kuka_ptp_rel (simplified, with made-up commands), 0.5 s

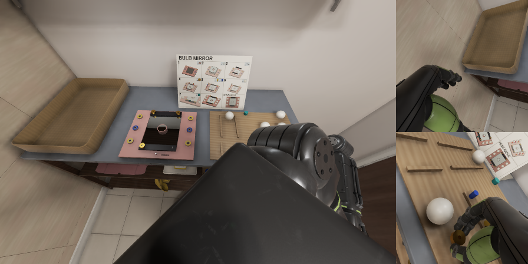R joints -50 2 79 111 80 -76 -58, 11 -527 38, 0 0 -100, 98 -18 0, 20, tips 15 28 124, 23 63 126, 6 63 125, -10 43 56, -22 42 50. L joints 114 62 -73 111 86 -97 48, 440 273 451, 0 0 -100, -100 0 0, 96, tips 15 12 123, 21 -106 124, 4 -106 125, -13 -107 122, -28 -104 102. Torso joints 461. Base. Head -44 55. Camera 71 -50 619, 41 -40 -82, -69 -72 0

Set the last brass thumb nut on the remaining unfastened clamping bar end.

R: PTP_REL {A1 -3.24, A2 3.96, A3 -0.38, A4 8.00, A5 6.05, A6 -6.30, A7 -0.49}
R: GRIP(4.8)
R: SET_thumb({thumb_x 0.3, thumb_y 3.2, thumb_z -0.5})
R: SET_index({index_x -0.5, index_y -1.9, index_z -0.4})
R: SET_middle({middle_x -0.7, middle_y -1.1, middle_z -0.3})
